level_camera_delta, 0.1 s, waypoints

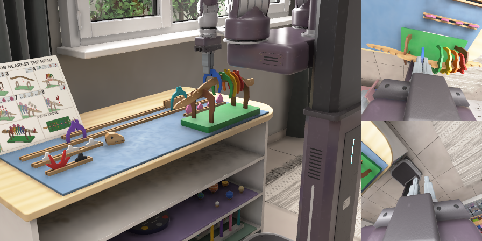R 559 272 1791, 0 100 0, 95 0 31, 16. L 95 337 1603, 1 100 -1, 70 0 72, 5. Base. Camera 1280, -1 31 95, 100 2 0

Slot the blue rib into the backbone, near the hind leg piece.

R500500501 L502508501500500500495 B500500500
